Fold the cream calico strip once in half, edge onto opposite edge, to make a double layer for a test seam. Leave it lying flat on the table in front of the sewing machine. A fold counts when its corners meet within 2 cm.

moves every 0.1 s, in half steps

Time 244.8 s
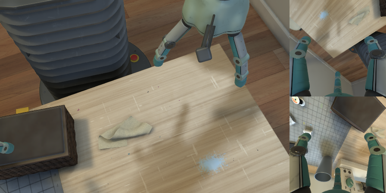C564 R433613263500600500597500523142t500418647i571541647m429541647e376567303 L522604324500600500403500477142t500582647i571459647m429459647e568563374

R497498503 L499498502t500499500i499501500m501501500
L494504501500504503500t500491500i492505500m508505500
L487516497501510511500t500488500i490506500m510506500
L477532494503520518500t500489500i490505500m510505500
L469546490504526527500t500492500i491505500m509505500
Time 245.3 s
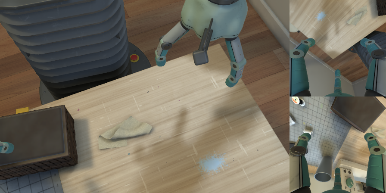C564 R433613263500600500597500523142t500418647i571541647m429541647e376567303 L521607323495600501402496482125t500570647i561465647m439465647e568566374

L465556489504532529500t500494500i490505500m510505500
L463558488504532532500t500495500i490506500m510506500
L463560488504534532500t500495500i491506500m509506500
L462558486504534532500t500493500i490506500m510506500
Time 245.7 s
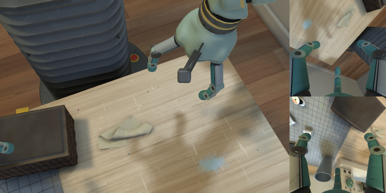C564 R433613263500600500597500523142t500418647i571541647m429541647e376567303 L515616321479598506402479499103t500563647i550471647m450471647e569575372

L462560486504534532500t500492500i490506500m510506500
L462560486504532532500t500492500i490506500m510506500
L465554486504532532500t500492500i490506500m510506500
L471546489504532532500t500492500i490505500m510505500
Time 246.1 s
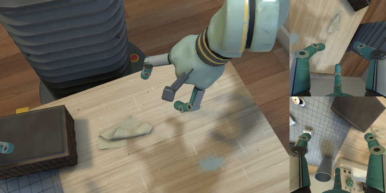C564 R433613263500600500597500523142t500418647i571541647m429541647e376567303 L508626319464592514409462516078t500553647i538478647m462478647e567583370

L474540491504532532500t500492500i495502500m505502500
L476536491504532532500t500489500i496502500m504502500
L478536492504532532500t500488500
L478536492504534532500t500496499i492505498m508505498
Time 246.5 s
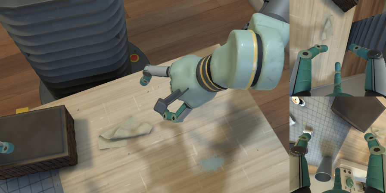C564 R433613263500600500597500523142t500418647i571541647m429541647e376567303 L504632317451584524422445530061t500541647i532481647m468481647e564589366

L474540491504528527500t500486496i480512492m520512492
L468548492502518517500t500497500i501500500m499500500
L462558489501508508500
L456568487
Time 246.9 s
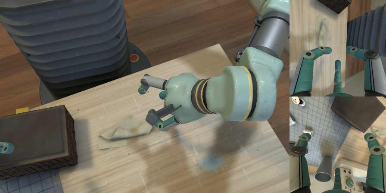C564 R433613263500600500597500523142t500418647i571541647m429541647e376567303 L500640316445577532434436538047t500534646i526485645m474485645e560595362

L455574486i505497501m495497501
L452578486
L458570488
L466556490
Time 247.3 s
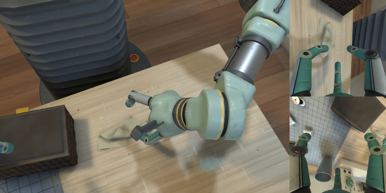C564 R433613263500600500597500523142t500418647i571541647m429541647e376567303 L492653313444576533434435538056t500536647i531482647m469482647e555602358

L477536494
hold
hold
hold
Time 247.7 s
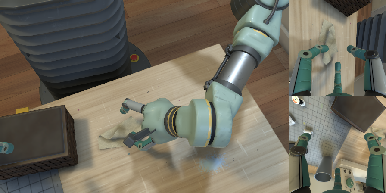C564 R433613263500600500597500523142t500418647i571541647m429541647e376567303 L490657312444577533434436538056t500536647i531482647m469482647e552605357

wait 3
L497496503
L499494504
hold
hold
L497496503
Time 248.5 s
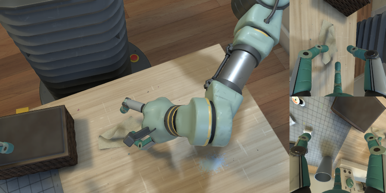C564 R433613263500600500597500523142t500418647i571541647m429541647e376567303 L490657312444577533434436538056t500536647i531482647m469482647e553605357

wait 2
L499498502t500494500i496502500m504502500
L499502502t500488500i490506500m510506500
L499508502t500487500i490506500m510506500
L499512502t500494500i490505500m510505500
